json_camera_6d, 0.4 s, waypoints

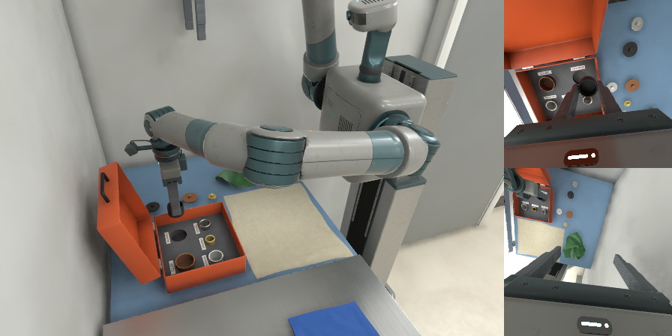R -172 -417 1009, -2 82 57, -39 -53 75, 128. L -219 105 946, -2 82 57, -31 -55 77, 45. Base. Camera 749, 2 -82 -57
{"right": {"position": [-0.172, -0.417, 1.009], "rotation": [-0.921, 0.208, -0.331, -0.390, -0.530, 0.753], "gripper": 0.128}, "left": {"position": [-0.219, 0.105, 0.946], "rotation": [-0.950, 0.165, -0.266, -0.313, -0.550, 0.775], "gripper": 0.045}, "base": [0.000, 0.000, 0.000]}

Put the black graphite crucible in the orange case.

{"right": {"position": [-0.172, -0.417, 1.010], "rotation": [-0.921, 0.208, -0.330, -0.390, -0.530, 0.753], "gripper": 0.128}, "left": {"position": [-0.215, 0.158, 0.950], "rotation": [-0.950, 0.165, -0.265, -0.312, -0.546, 0.778], "gripper": 0.041}, "base": [0.000, 0.000, 0.000]}
